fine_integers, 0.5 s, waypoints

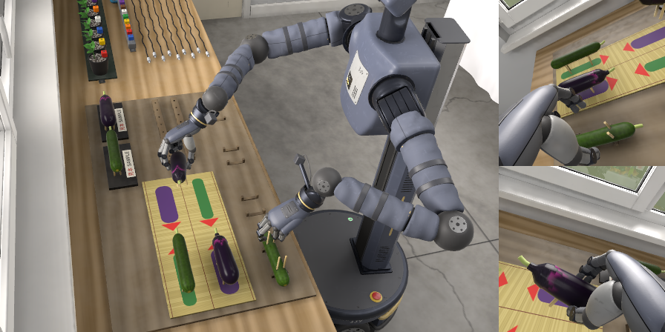R 646 116 920, 3 36 -93, 100 -1 3, 40, tips 15 18 125, 23 73 125, 6 73 125, -10 43 56, -22 42 51. L 391 358 895, 0 -19 -98, -94 -32 6, 66, tips 15 -6 124, 24 -87 126, 6 -88 126, -10 -40 66, -21 -39 59. Base. Camera 653 1295 2042, -13 -71 -69, -99 12 6
64602,11646,92010,-20408,-20280,-4121,4031,1515,1783,12460,2330,7281,12498,611,7347,12523,-1017,4287,5589,-2195,4194,5061,39138,35819,89537,24264,-17254,1697,6610,1485,-619,12419,2396,-8708,12551,645,-8750,12571,-975,-3998,6582,-2092,-3913,5946,0,0,0

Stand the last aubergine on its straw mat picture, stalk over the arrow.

67927,13228,88671,-20879,-24090,-3911,2537,1515,3583,12060,2253,6412,12329,648,6473,12239,-1052,4234,5573,-2127,4111,5104,38165,40507,86128,24350,-20288,690,6635,1500,-589,12413,2394,-8726,12550,649,-8745,12575,-981,-3988,6575,-2131,-3914,5888,0,0,1
